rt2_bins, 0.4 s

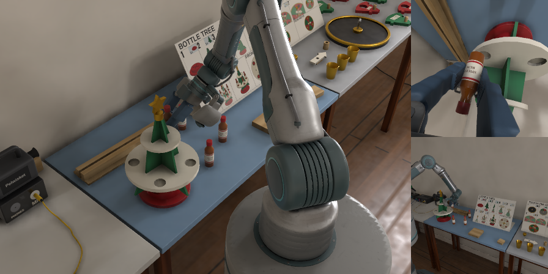R 543 -215 169, 35 61 -71, -88 48 -2, 28. Base. Camera -177 644 1074, 43 -63 -65, -83 -56 0

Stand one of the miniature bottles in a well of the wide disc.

0 126 146 121 130 129 134 188 128 128 128
